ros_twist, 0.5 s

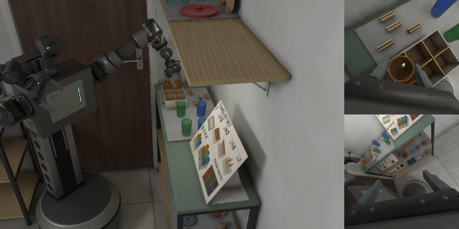R 290 -134 1203, 36 58 -73, 55 -77 -34, 110. L 292 708 911, 47 1 -88, 3 -100 0, 66. Base. Camera 1446 -754 1964, -52 63 -57, 77 64 0

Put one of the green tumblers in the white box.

right_twist: {linear: {x: 0.000, y: 0.000, z: 0.000}, angular: {x: 0.00, y: 0.00, z: 0.00}}
right_gripper: {position: 0.110}
left_twist: {linear: {x: -0.019, y: -0.002, z: 0.037}, angular: {x: 0.00, y: 0.00, z: 0.00}}
left_gripper: {position: 0.080}
cmd_vel: {linear: {x: 0.000, y: 0.000}, angular: {z: 0.000}}
